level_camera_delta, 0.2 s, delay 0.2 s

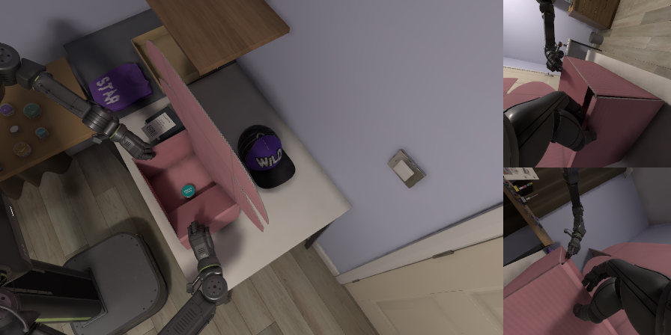R -162 1001 232, -8 73 68, -42 -65 64, 29, tips 13 19 104, 20 60 105, 5 60 105, -8 34 55, -18 33 49. L -353 1014 511, 45 85 29, -54 0 84, 7, tips 11 -29 104, 15 -49 105, 3 -48 105, -8 -36 47, -18 -35 43. Base. Camera 1169, 0 91 41, 100 0 0

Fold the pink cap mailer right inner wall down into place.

R505501497502508491501t499499501i500500500m500500500r500500500l500500500 L500500500500500500493t505469483i502514494m501515492r500501500l500501501 B500500500
